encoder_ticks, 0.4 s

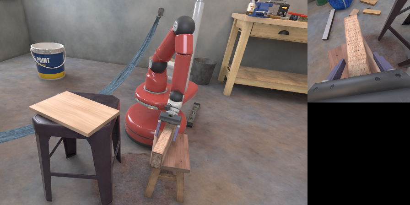R joints -54 39 0 140 -142 42 -1, 382 294 323, 64 19 -74, 29 -96 0, 83. Torso joints 128. Camera 1089 641 935, -75 -47 -47, -57 82 10
1431,2493,2052,3646,436,2525,2042,83,128

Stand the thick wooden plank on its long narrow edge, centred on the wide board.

1430,2493,2052,3645,438,2523,2040,46,128
